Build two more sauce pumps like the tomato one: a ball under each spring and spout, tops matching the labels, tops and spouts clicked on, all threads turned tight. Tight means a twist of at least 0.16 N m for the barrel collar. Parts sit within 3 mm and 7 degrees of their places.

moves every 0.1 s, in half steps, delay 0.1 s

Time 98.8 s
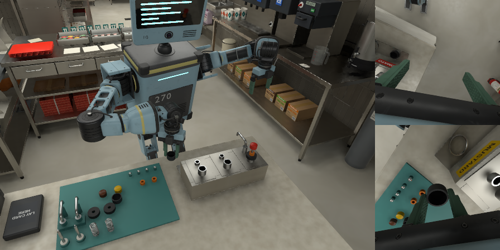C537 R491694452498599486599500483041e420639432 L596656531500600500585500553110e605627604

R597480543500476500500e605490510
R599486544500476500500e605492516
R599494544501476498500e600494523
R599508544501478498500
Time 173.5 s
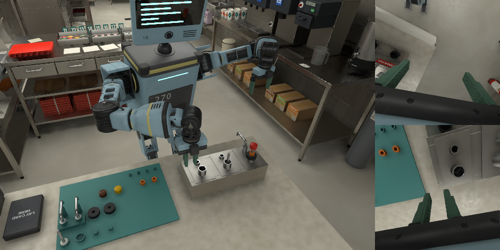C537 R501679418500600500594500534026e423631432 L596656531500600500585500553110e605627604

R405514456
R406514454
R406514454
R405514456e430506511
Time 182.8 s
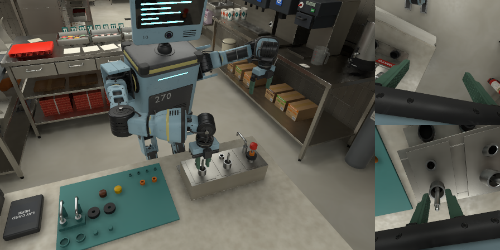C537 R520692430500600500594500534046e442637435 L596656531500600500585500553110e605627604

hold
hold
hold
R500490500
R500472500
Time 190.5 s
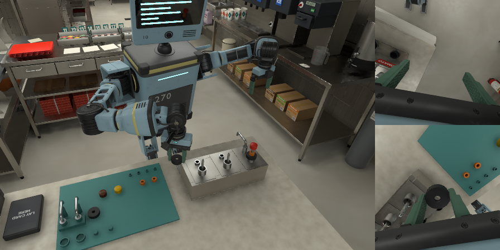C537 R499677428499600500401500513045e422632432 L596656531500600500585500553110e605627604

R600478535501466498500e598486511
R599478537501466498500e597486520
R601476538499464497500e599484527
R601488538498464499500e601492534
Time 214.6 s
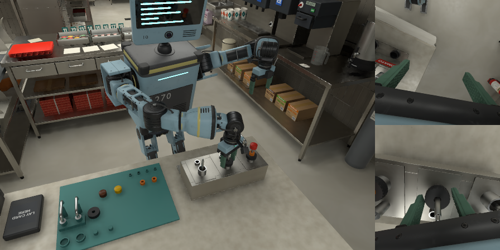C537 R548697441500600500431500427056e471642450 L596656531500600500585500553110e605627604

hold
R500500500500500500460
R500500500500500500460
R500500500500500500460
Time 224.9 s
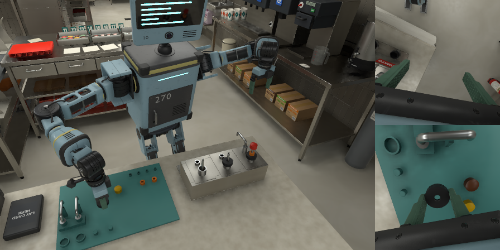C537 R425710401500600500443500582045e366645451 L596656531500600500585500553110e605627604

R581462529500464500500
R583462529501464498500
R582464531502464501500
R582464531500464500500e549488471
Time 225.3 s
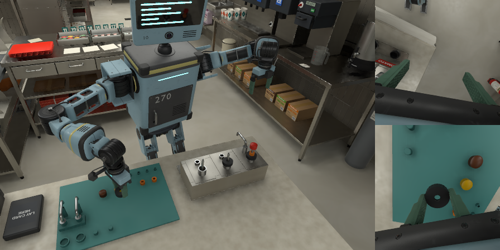C537 R443702408500600500423500564045e375645444 L596656531500600500585500553110e605627603

R583464529500464500500e553486470
R581464529500464500500e555488471
R582468531502464501500e559490470
R583464529501464498500
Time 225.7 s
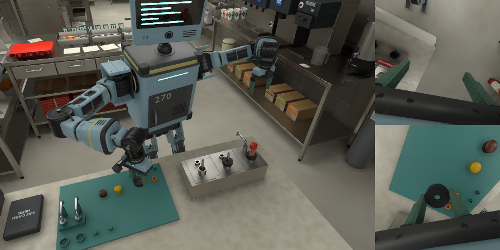C537 R461694414499600500408500540045e387642438 L596656531500600500585500553110e605627603

R583466529501464498500
R583466529500464500500
R582468531500464500500
R582468531500464500500
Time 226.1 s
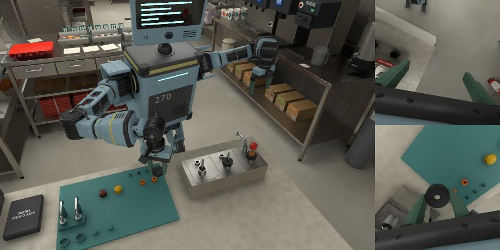C537 R479687421500600500401500513045e403639433 L596656531500600500585500553110e605627603

R585468530500464500500e580480490
R585468530500464500500e580478495
R584470532501464498500e581480499
R582474531501464498500
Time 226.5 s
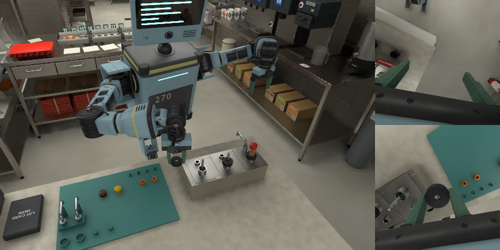C537 R497680428500600500401500486045e421635432 L596656531500600500585500553110e605627604

R581474529498464499500
R574480526500466500500
R560486521500466500500
R541494515499470497500
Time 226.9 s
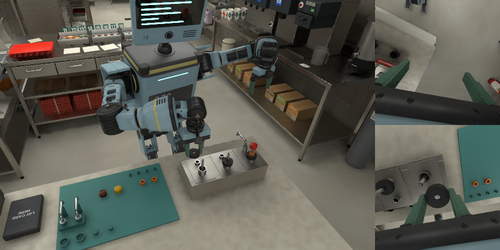C537 R513676434499600500408500460045e437633434 L596656531500600500585500553110e605627604

R526500509499478497500
R513504505500488500500
hold
R500502500
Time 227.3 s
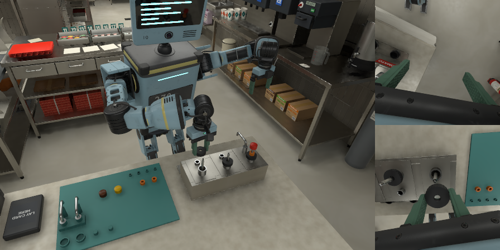C537 R517676435500600500413500450045e440633435 L596656531500600500585500553110e605627604

hold
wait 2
R508506488
R515512476
R514522477
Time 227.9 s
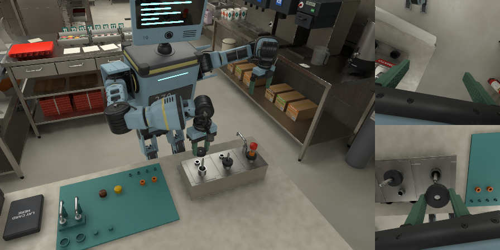C537 R518677434500600500413500450045e442634435 L596656531500600500585500553110e605627604

R510530484
R505536493e500510500
R501536498
R498538499
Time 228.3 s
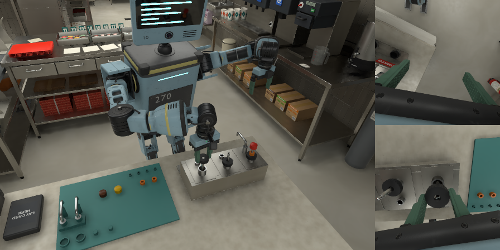C537 R520684431500600500413500450045e443636435 L596656531500600500585500553110e605627604

R498540499
R501536498
R501532498
R500524500
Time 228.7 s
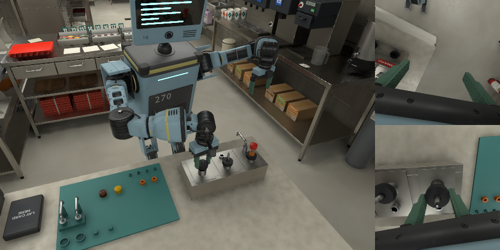C537 R520692431500600500413500450045e442641435 L596656531500600500585500553110e605627604

R498516499
R500508500
hold
hold
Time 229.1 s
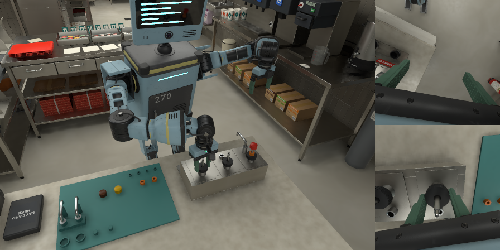C537 R520694431500600500413500450045e442642435 L596656531500600500585500553110e605627604

hold
R500504500
R500506500500506500500
R500506500500542500500
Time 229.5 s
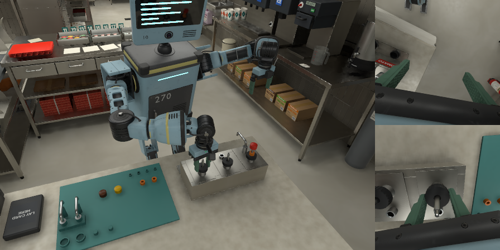C537 R520694431500600500412500452045e442642435 L596656531500600500585500553110e605627604

R500506500500582500500
R500506500500602500500e500500500
R500506500500604500500
R500506500500604500500
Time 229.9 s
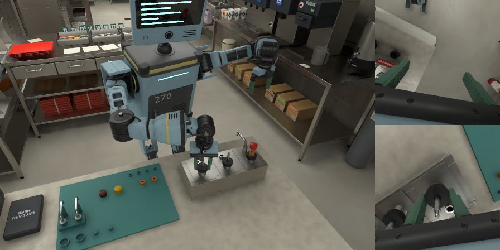C537 R520694431500600500402500518045e442642435 L596656531500600500585500553110e605627604

R498506499500604500500e500502500
R498506499500604500500
R498506499500606500500
R497506501500606500500e498502499
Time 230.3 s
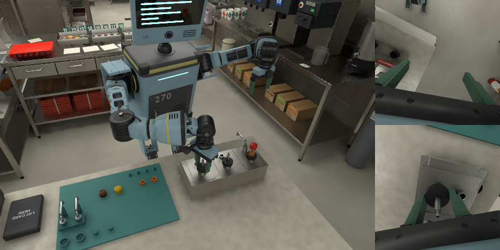C537 R520694431500600500443500582045e442643435 L596656531500600500585500553110e605627604

R497506501500604500500
R497506501500604500500
R497506501500606500500e498502499
R497506501500606500500
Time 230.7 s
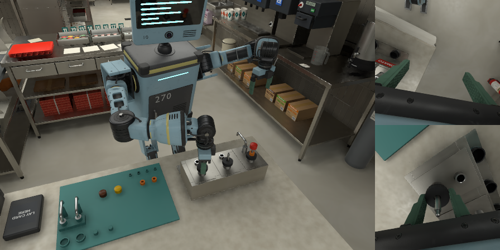C537 R520695430500600500518500598045e443643435 L596656531500600500585500553110e605627604

R497506501500604500500
R497506503500604500500
R497506503500604500500e498500499
R497506503502604501500
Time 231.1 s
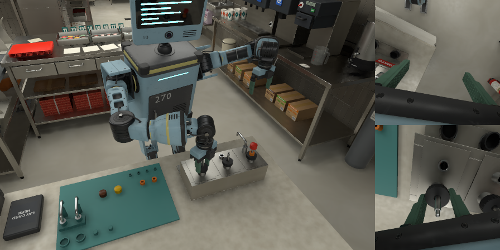C537 R520695430500600499582500557045e442643435 L596656531500600500585500553110e605627604

R499506504502604501500
R499506504500604500500
R499506504500604500500e498502499
R499506504503604499500
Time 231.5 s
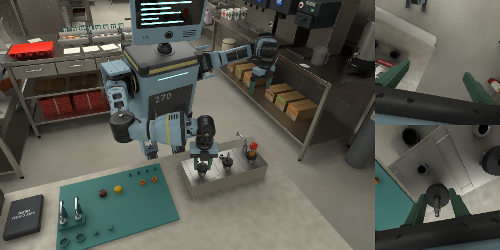C537 R520695430500600499598500482045e443643435 L596656531500600500585500553110e605627604

R499506504501606498500
R499506502500606500500e498504499
R501506503501596498500
R501506503501560498500
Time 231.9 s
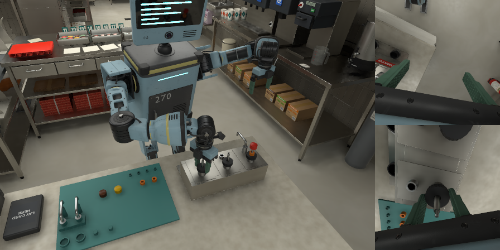C537 R520695430500600500559500419045e442644435 L596656531500600500585500553110e605627604

R501506503500522500500
hold
hold
R500500500
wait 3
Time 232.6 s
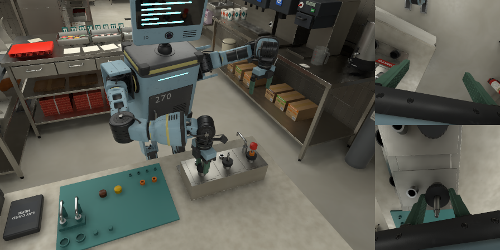C537 R520695430500600500551500414045e442644435 L596656531500600500585500553110e605627604

R500500500500500500511
hold
hold
hold
R500502500500498500500
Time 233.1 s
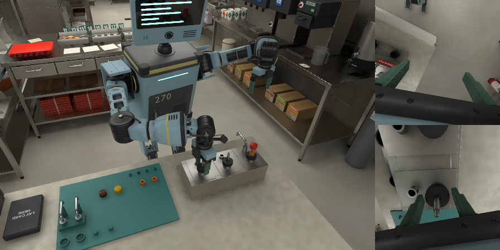C537 R520695430500600500551500414056e442644435 L596656531500600500585500553110e605627604

R502504501500464500500
R501506503500424500500
R499504502500402500500
R500502500500398500500e498496499
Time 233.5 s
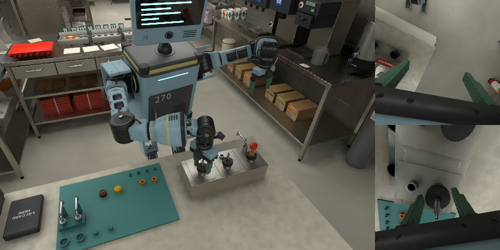C537 R520695431500600500585500447056e442645435 L596656531500600500585500553110e605627604

R500500500500398500500
R500500500500396500500
R500500500502396501500
R500500500502398501500e500494500
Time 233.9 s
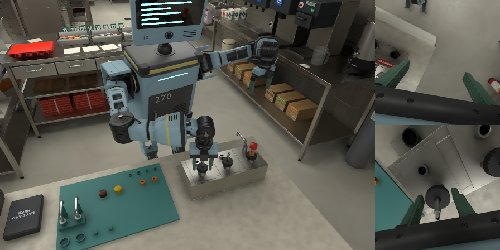C537 R520695431500600500598500522056e442645435 L596656531500600500585500553110e605627604

R500500500500398500500
R500500500498396499500
R500502500500396500500
R500502500500398500500e502494501
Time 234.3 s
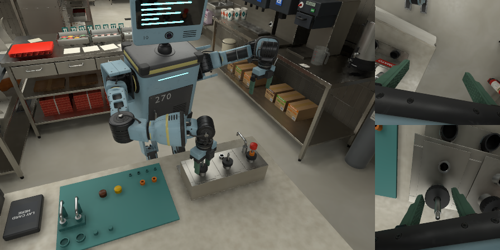C537 R520695431500600500554500584056e442644435 L596656531500600500585500553110e605627604

R500500500500398500500
R500498500500396500500
R500502500499396502500
R500500500500398500500e500496500
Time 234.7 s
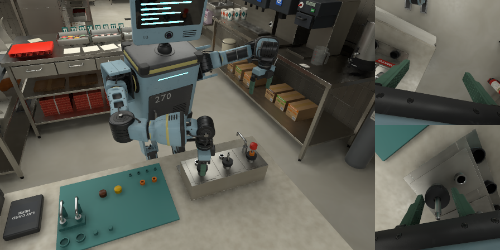C537 R520696431500600500478500598056e442644435 L596656531500600500585500553110e605627604

R500500500500398500500
R500500500500396500500
R500502500500396500500
R500500500500398500500e498494499
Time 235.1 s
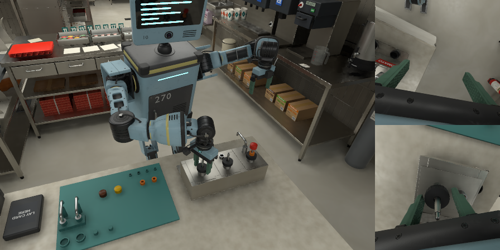C537 R520696431500600500416500554056e442644435 L596656531500600500585500553110e605627604

R500500500500398500500
R500498500500396500500
R500500500500396500500
R500500500500398500500e498496499
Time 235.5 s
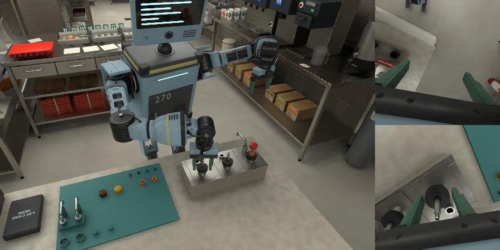C537 R520695431500600500402500479056e442643435 L596656531500600500585500553110e605627604

R500500500500398500500
R500500500500400500500
R500500500500432500500
R500500500500472500500
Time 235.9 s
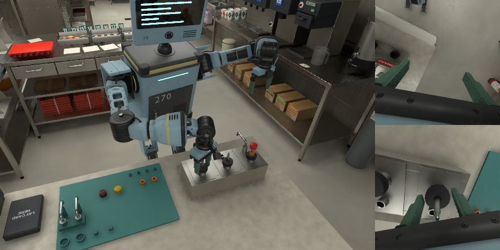C537 R520695431500600500437500423056e442643435 L596656531500600500585500553110e605627604

hold
hold
R500500500500502500460
R500500500500502500460
R500500500500500500460
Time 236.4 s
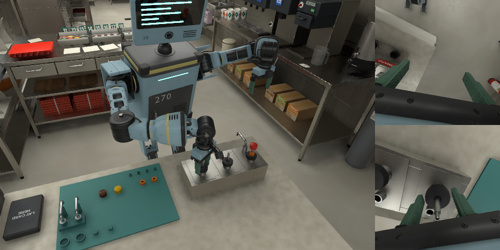C537 R520695431500600500438500421048e442643435 L596656531500600500585500553110e605627604

R500500500500500500490
R500500500500502500490
R500500500500536500490e498494499
R500500500500578500500
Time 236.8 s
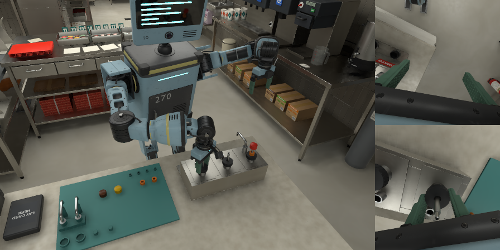C537 R520695431500600500435500424044e442643435 L596656531500600500585500553110e605627604

R500500500500598500500
R500500500500602500500
R500500500500602500500e500498500
R500500500500604500500
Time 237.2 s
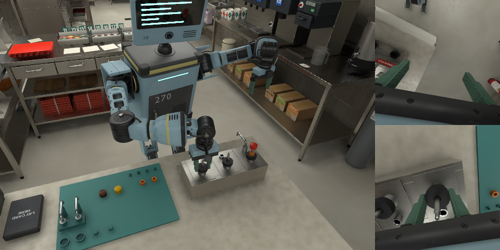C537 R520695431500600500401500486044e442643435 L596656531500600500585500553110e605627604

R500500500500604500500
R500500500500604500500e498498499
R500500500500604500500
R498500499500602500500
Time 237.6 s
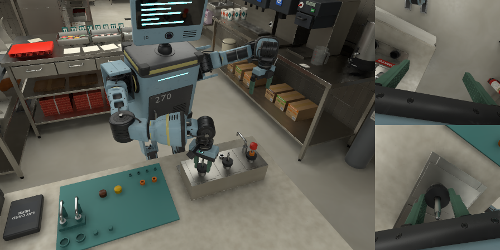C537 R520696431500600500420500561044e442643435 L596656531500600500585500553110e605628603

R498500499500602500500
R500500500500604500500e499498502
R499500502500604500500
R499500502500604500500
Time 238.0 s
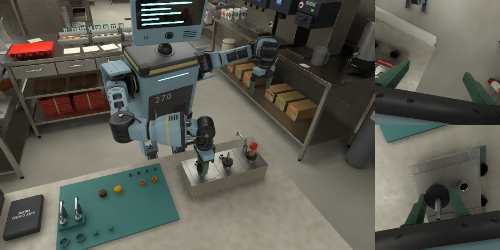C537 R520696431500600500486500599044e442643435 L596656531500600500585500553110e605627604

R499500502499604502500
R499500502500602500500e500498500
R499500502500602500500
R499500502500604500500
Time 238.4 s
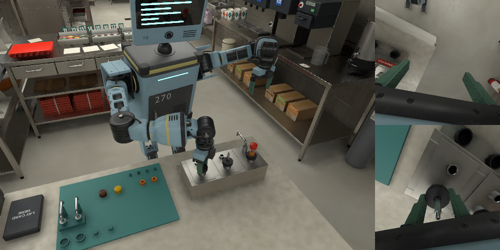C537 R520696430500600500560500580044e442644435 L596656531500600500585500553110e605627604

R499500502500604500500
R499500502500602500500e501500498
R499500502500602500500
R499500502500604500500
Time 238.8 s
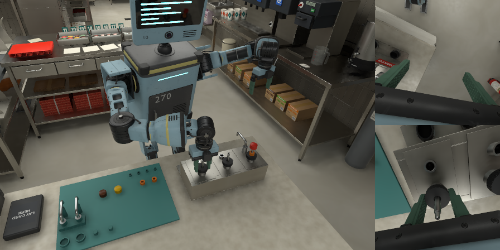C537 R520696430500600500599500514044e442644435 L596656531500600500585500553110e605628603

R499500502500604500500e502500501
R499500502500604500500
R501500503500604500500
R501500503500600500500e502500501
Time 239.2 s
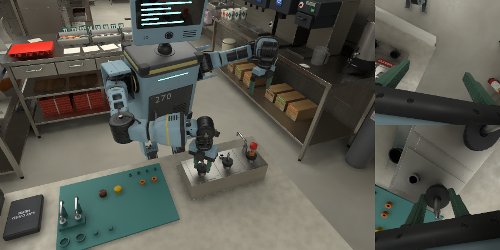C537 R520696430500600500580500440044e442645435 L596656531500600500585500553110e605627604

R501500503500568500500
hold
R502500501500504500500
hold
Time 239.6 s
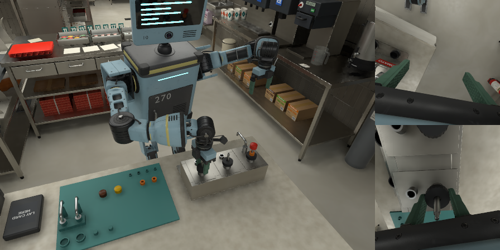C537 R520696431500600500550500413044e442645435 L596656531500600500585500553110e605627604

R502500501500500500511
hold
R500500500
hold
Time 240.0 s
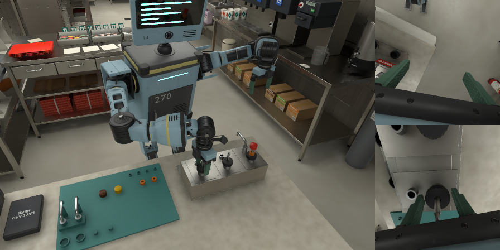C537 R520696431500600500550500413055e443645435 L596656531500600500585500553110e605627604

R498500499500496500500
R500500500500464500500
R500500500500424500500
R500500500500402500500
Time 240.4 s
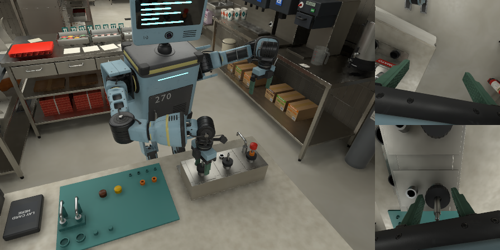C537 R520696431500600500566500425055e442645435 L596656531500600500585500553110e605627604

R500500500500398500500e500494500
R500500500500398500500
R500498500500396500500
R500502500502396501500
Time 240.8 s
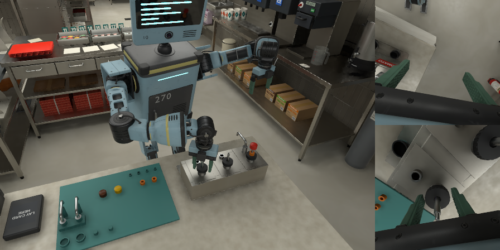C537 R520696431500600500600500492055e442645435 L596656531500600500585500553110e605627604

R500500500500396500500e501494498
R500500500500396500500
R500498500500398500500
R500500500500398500500
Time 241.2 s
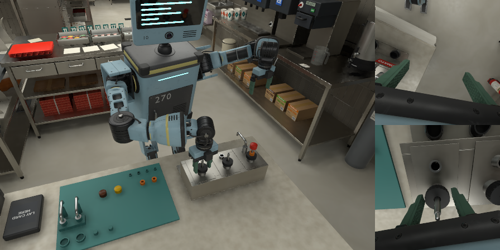C537 R520696431500600500576500565055e442644435 L596656531500600500585500553110e605627604

R500500500500396500500e502494501
R500500500499396502500
R500500500500398500500
R500502500500398500500
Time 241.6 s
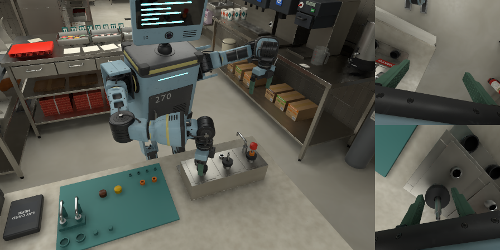C537 R520696431500600500508500600055e442644435 L596656531500600500585500553110e605627604

R500500500500396500500e498494499
R500500500500396500500
R500500500500396500500
R500500500500398500500
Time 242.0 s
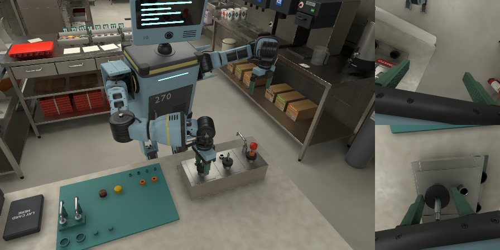C537 R520696431500600500435500576055e442643435 L596656531500600500585500553110e605627604

R500500500500398500500e500494500
R500500500500396500500
R500498500500396500500
R500500500500396500500
